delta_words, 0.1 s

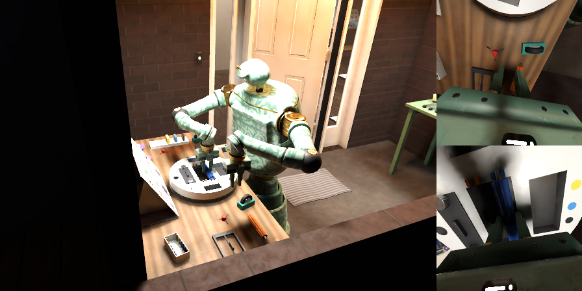R -32 938 1433, 0 100 0, 93 0 37, 26. L 98 843 1182, 0 100 0, 93 0 37, 24. Base. Camera 1022, 1 49 87, 100 -3 0

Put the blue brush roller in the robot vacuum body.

R down 3 tipaway 0 close 26 L right 0
